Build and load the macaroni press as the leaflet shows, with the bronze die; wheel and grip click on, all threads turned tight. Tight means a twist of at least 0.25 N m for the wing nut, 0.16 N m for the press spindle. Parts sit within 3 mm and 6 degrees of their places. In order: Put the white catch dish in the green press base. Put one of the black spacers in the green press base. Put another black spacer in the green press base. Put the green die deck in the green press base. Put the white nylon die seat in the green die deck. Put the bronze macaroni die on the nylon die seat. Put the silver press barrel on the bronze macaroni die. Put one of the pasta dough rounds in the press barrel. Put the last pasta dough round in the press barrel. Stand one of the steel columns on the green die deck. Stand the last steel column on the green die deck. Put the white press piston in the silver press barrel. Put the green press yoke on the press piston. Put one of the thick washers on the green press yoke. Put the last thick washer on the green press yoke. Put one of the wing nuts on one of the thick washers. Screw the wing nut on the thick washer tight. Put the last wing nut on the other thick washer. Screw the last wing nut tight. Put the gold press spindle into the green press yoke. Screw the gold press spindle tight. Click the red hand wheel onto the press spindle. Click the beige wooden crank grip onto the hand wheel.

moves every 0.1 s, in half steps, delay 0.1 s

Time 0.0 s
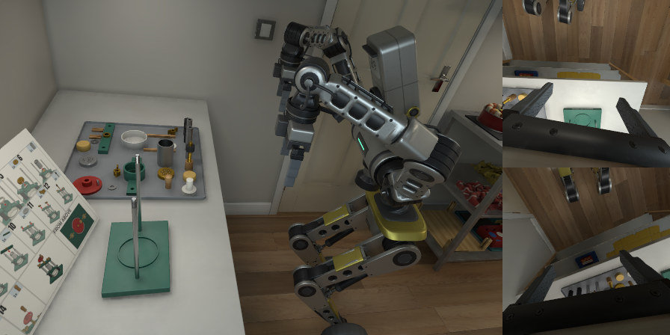C534 R545614510500600500500500400110e588573566 L540608407500600500500500400110e606578392

hold
R500498500 L500498500
R500490500e500490500 L500490500e500490500
R500478500e500478500 L500478500e500478500
R500468500e500466500 L500468500e500466500
R500460500e500460500 L500460500e500460500
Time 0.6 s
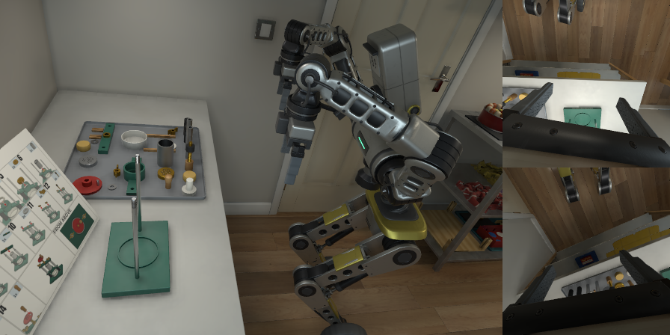C534 R545612510500600500500500400110e588571566 L540605407500600500500500400110e606575392

R500452500e501456499 L500452500e499456501
R500446500e500456497 L500446500e498454504
R500452500e499458499 L500452500e500456503
R500458500e500458500 L500458500e500458500
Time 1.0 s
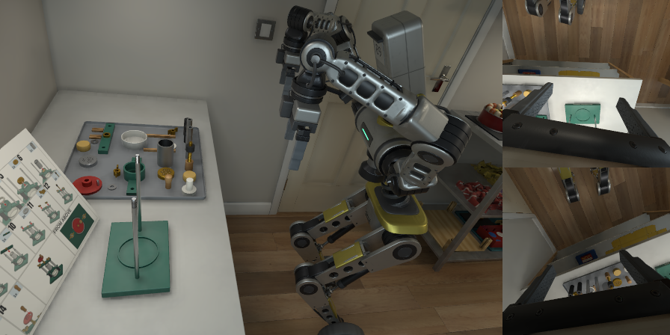C534 R545601510500600500500500400110e588562565 L540595407500600500500500400110e606566392

R500460500e500458500 L500460500e500458500
R500458500e500458500 L500458500e500458500
R500458500e500458500 L500458500e500458500
R500460500e500458500 L500460500e500458500
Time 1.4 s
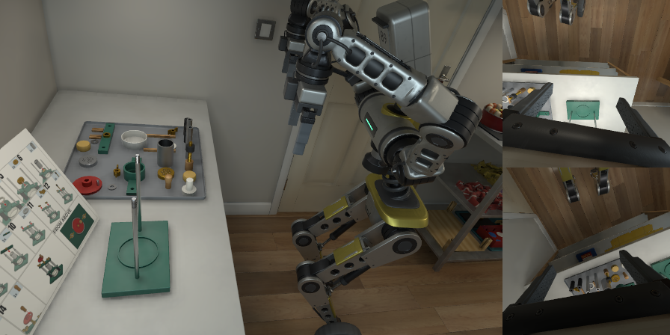C534 R545592510500600500500500400110e588553565 L540586407500600500500500400110e606557393

R500458500e500458500 L500458500e500458500
R500460500e500458500 L500460500e501458499
R500458500e500458500 L500458500e500458500
R500458500e500458500 L500458500e500458500
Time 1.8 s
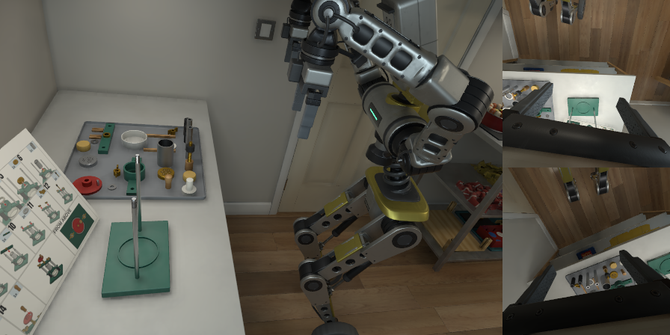C534 R545583510500600500500500400110e588544565 L540577407500600500500500400110e606548393

R500458500e500458500 L500458500e500458500
R500460500e500458500 L500460500e500458500
R500460500e500458500 L500460500e501460499
R500460500e500458500 L500460500e500460500
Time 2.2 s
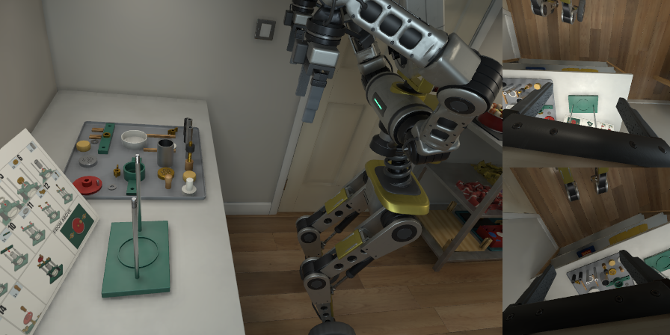C534 R545574510500600500500500400110e588535565 L540568407500600500500500400110e606539393

R500460500e500460500 L500460500e500460500
R500460500e500460500 L500460500e500460500
R500460500e500460500 L500460500e500460500
R500462500e499460501 L500464500e500460497
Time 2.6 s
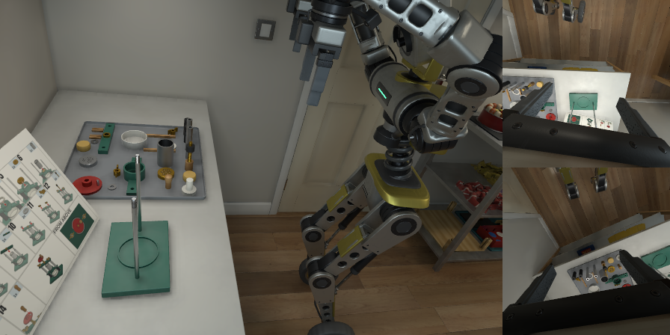C534 R545566510500600500500500400110e588526565 L540559407500600500500500400110e606530392

R500470500e498460504 L500472500e502462493
R500482500e498472504 L500482500e503474494
hold
L500498500
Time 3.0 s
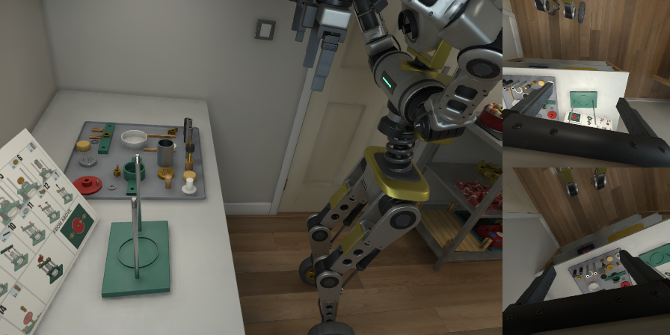C534 R545559510500600500500500400110e588518566 L540553407500600500500500400110e606523392

hold
hold
hold
B500500501
B502500508
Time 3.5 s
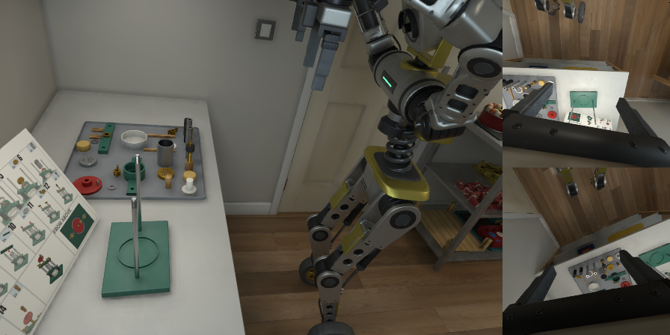C534 R545559510500600500500500400110e588518566 L540553407500600500500500400110e606523392

B506500521
L500500497 B511500537
R499500496 B515501550
R499500496 B519501561
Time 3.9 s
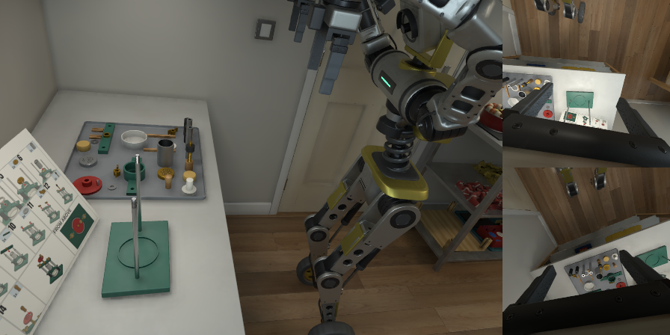C534 R542559504500600500506500400110e582518562 L543553401500600500506500400110e610523390

L500500497 B521501568
L501500499 B521501572
B521502572
B520502569
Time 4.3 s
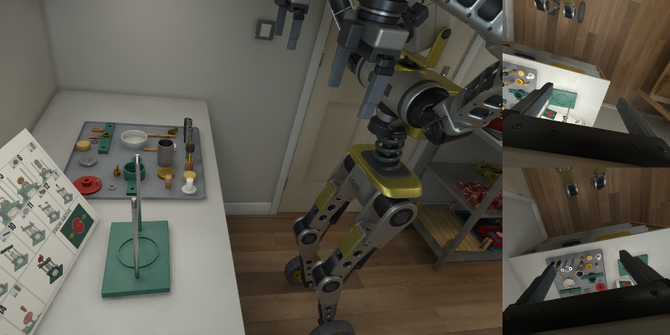C534 R533559483500600500525500403110e561518548 L555553382500600500525500403110e622523384

B518501562
B515500552
L500498503 B512500539
B507500525
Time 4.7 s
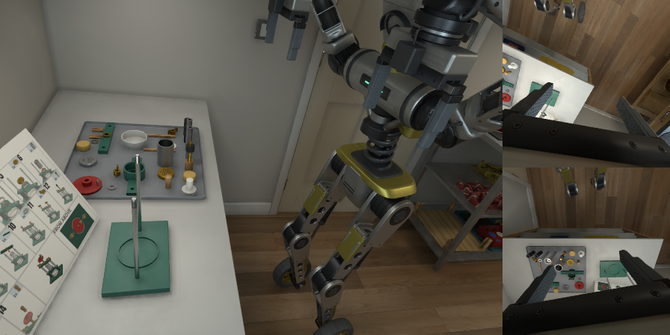C534 R529559461500600500543500409110e544518530 L569553367500600500543500410110e635523381

L499498501 B504501511
R500500503 L497498503 B509501508
B522500516
L496502496 B537500529
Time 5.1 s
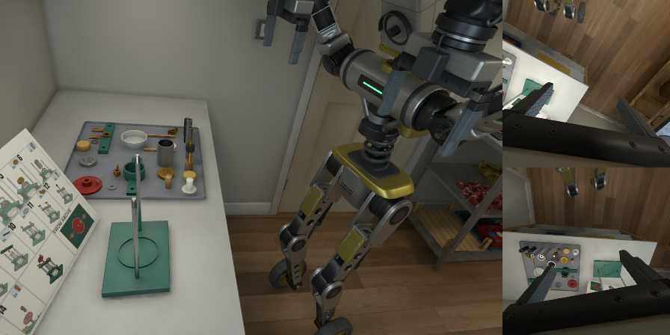C534 R528559455500600500547500412110e539518525 L573552363500600500547500412110e638523380

B549501539
L499504496 B557503546
L501502499 B561503549
L501500499 B560503548
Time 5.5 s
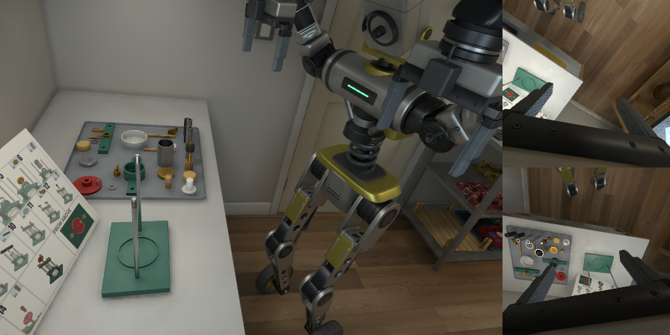C534 R515559435500600500556500417110e519518506 L570553348500600500557500418110e633523373

B555502544
B546502538
B534501529
B520500517
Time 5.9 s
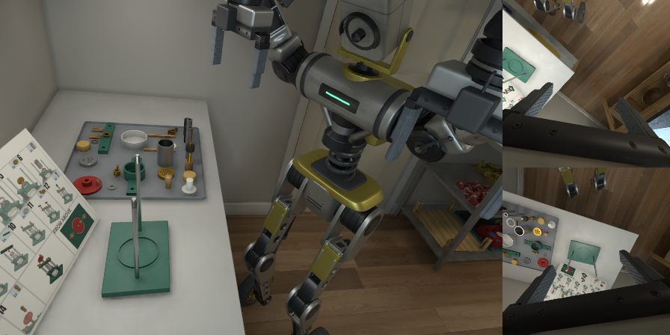C534 R502560408500600500567500425110e498518479 L568553329500600500567500426110e628523362

L501498504
hold
hold
L500500500
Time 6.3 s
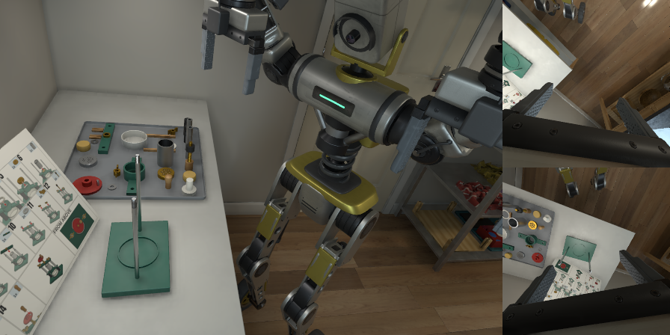C534 R501559403500600500569500427110e493518473 L568553326500600500569500428110e627523360

R499500499
hold
hold
hold
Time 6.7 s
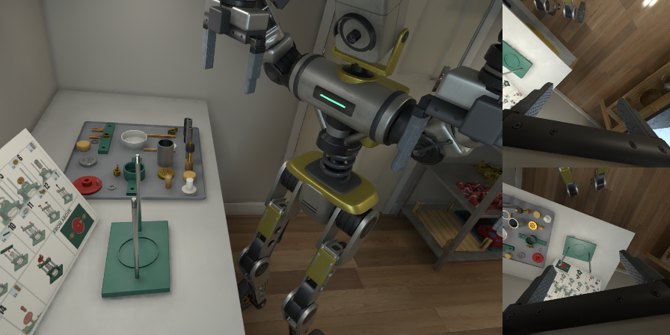C534 R501559403500600500569500427110e494518474 L568553326500600500569500428110e627523360

hold
R490512510499506501500
R478526524499512501500
R461544543497520503500
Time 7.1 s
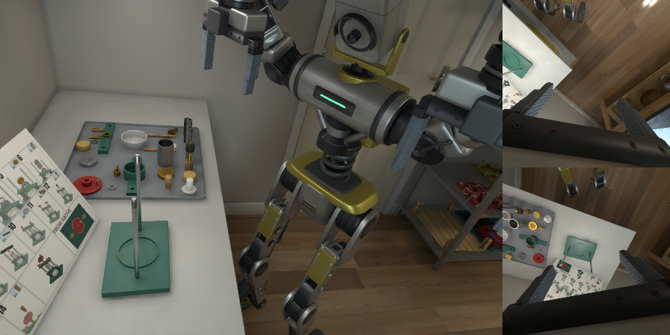C534 R499562405499600499566500425110e492519477 L569553326500600500569500428110e627523360

R448558558496528507500e470512570
R439570569496532507500e470518581
R436574575496534507500e457538583
R435578576496536507500e456550581
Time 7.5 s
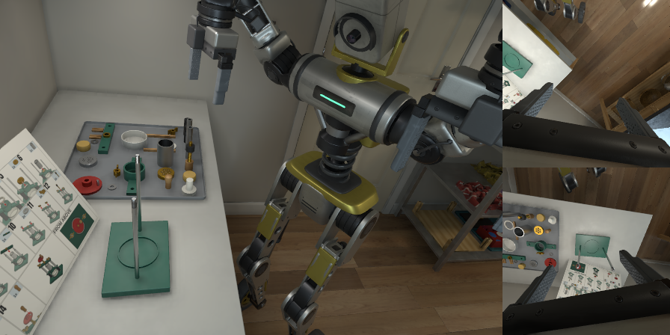C534 R488574417495600497550500413110e487521488 L568553326500600500569500428110e627523360

R435578576497538508500e456562578
R437576579498536510500e460570577
R437576579498536510500e467576576
R439578581498536510500e474584574
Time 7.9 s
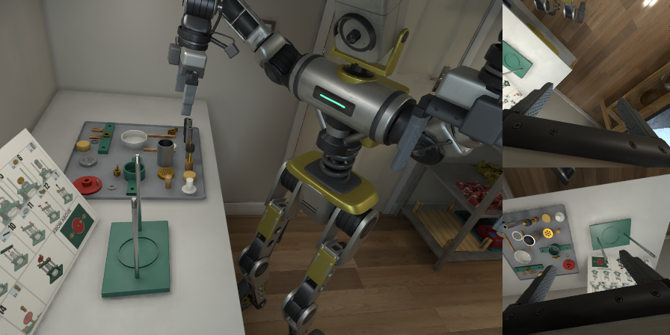C534 R475590434488599496525500403110e477534506 L568553326500600500569500428110e627523360

R439576581500536508500e483584572
R440576582500536508500e491588569
R442576584501536510500e501586568
R443576585501536510500e511584564
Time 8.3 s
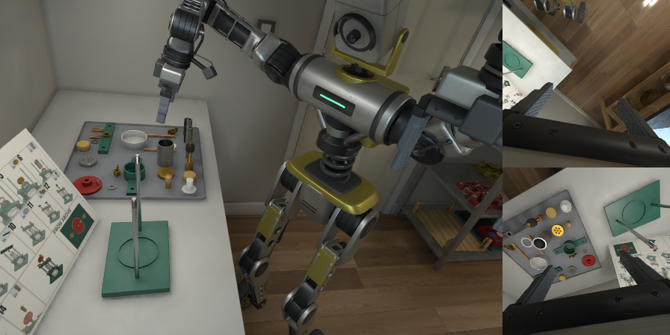C534 R462607451481598500498499400110e473553522 L568553326500600500569500428110e627523360

R444574584501536510500e520578561
R444574584504536510500e524566554
R446574585504536510500
R447574587504536510500
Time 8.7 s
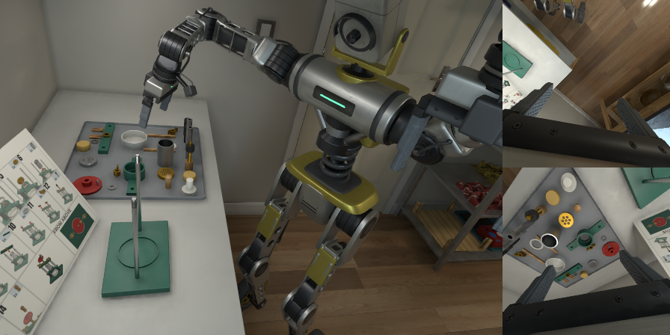C534 R450623469475597507472500404110e477569535 L568553326500600500569500428110e627523360

R447574587503536509500
R449574588504536507500
R450574589505536509500
R451572588505536509500
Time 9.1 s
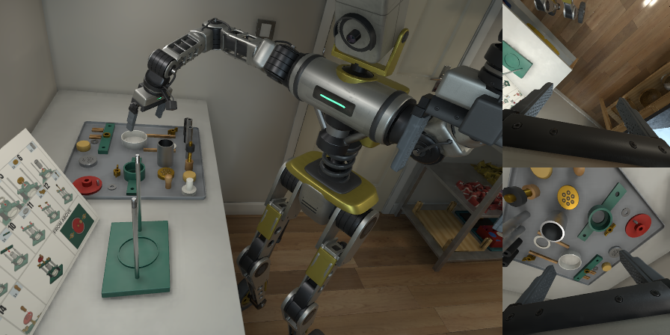C534 R439639488473595517447500415110e484578543 L568553326500600500569500428110e627523360

R451572588505536509500
R451572588507536507500
R453572587507536507500
R456568581507534507500
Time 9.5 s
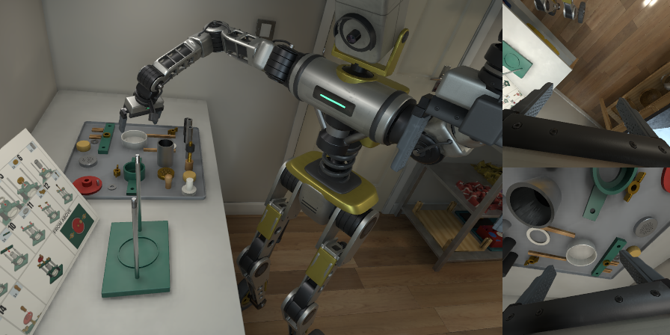C534 R428655508474592529426500433110e486580545 L568553326500600500569500428110e627523360

R462560573506528506500
R471544553504522504500
R481528535503514503500
R491514517501506501500e492504491
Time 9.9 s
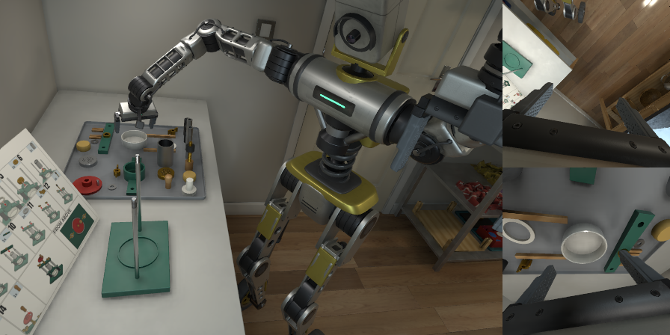C534 R421667521477590537414500448110e481578540 L568553326500600500569500428110e627523360

R497504506500502500500e499504499
Re500502500
hold
R501502499
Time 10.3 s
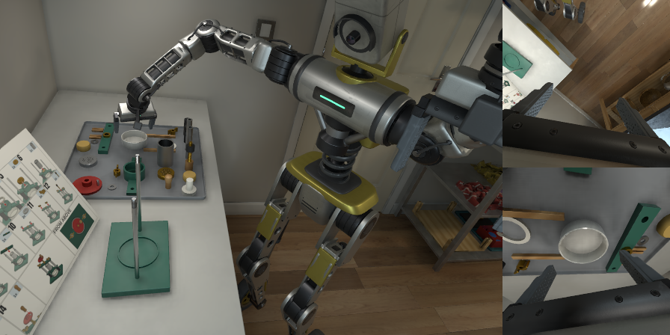C534 R420668523478590538413500450110e480579539 L568553326500600500569500428110e627523360

R500516500
R499530501
R499540501
R499542501e485512478 Le500500500
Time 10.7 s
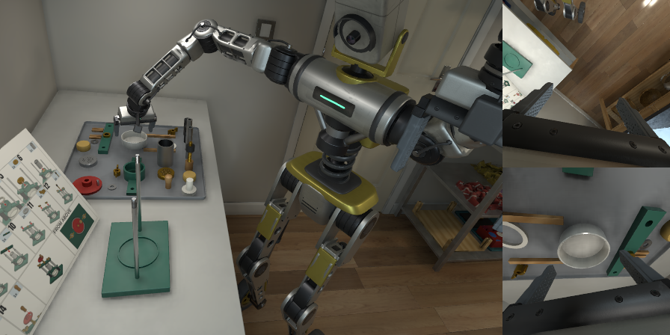C534 R420672523478590538414500450110e479579537 L568553326500600500569500428110e627523360

R500536500e489514483
R503524500e493510490
R500510500e494504494
Re499500499
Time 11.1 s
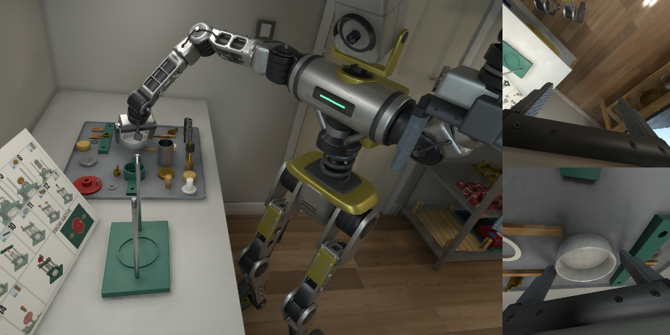C534 R420679523478590538414500450110e476581533 L568553326500600500569500428110e627523360

R499500499
R500500500500500500496
hold
R500500500
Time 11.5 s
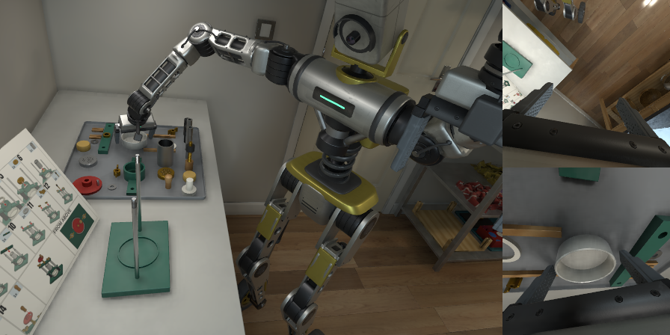C534 R420679523478590538414500450106e476581533 L568553326500600500569500428110e626523360

R500500500500500500496
hold
R500500500500500500496
hold
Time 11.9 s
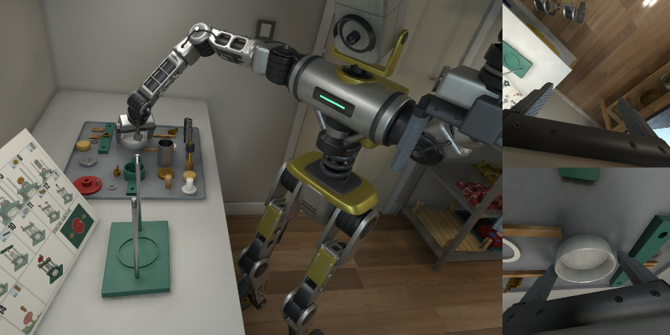C534 R420679523478590538414500450098e476581533 L568553326500600500569500428110e626523360

R500500500500500500496
hold
R500500500500500500496
hold
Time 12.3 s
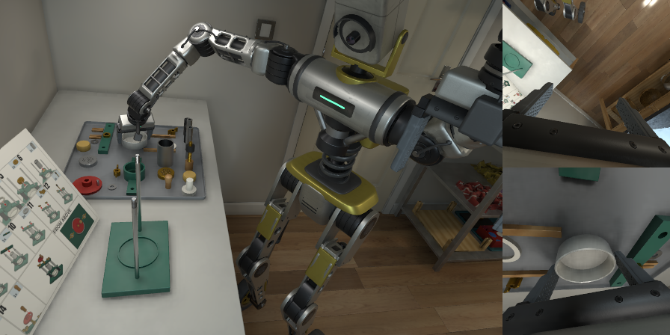C534 R420679523478590538414500450091e476581533 L568553326500600500569500428110e626523360

R500500500500500500496
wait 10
R501482499
R501460499
R500428500
